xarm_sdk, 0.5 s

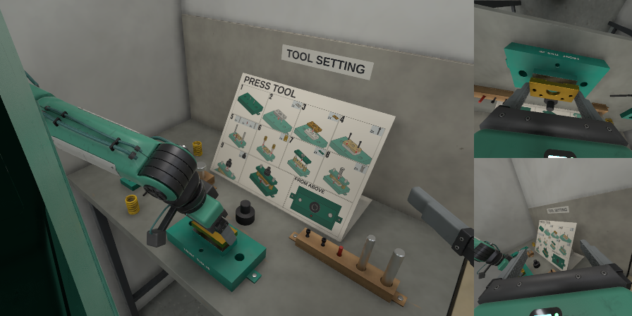R 526 -18 315, 39 92 -7, 92 -40 -5, 110. L 366 310 73, 40 9 -91, -24 97 -1, 92. Base. Camera 150 -91 555, 47 68 -56, 82 -57 0
right.set_servo_cartesian([526.3, -18.3, 315.4, -142.9, -84.8, 29.4])
right.set_gripper_position(850)
left.set_servo_cartesian([365.6, 310.2, 72.9, -179.4, 24.0, -165.7])
left.set_gripper_position(710)
base.move(0.0, 0.0, 0.0)

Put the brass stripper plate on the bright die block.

right.set_servo_cartesian([526.1, -18.3, 315.5, -142.9, -84.9, 29.5])
left.set_servo_cartesian([365.0, 309.5, 62.4, -179.3, 23.8, -165.7])
left.set_gripper_position(593)
base.move(0.1, -0.2, 0.0)
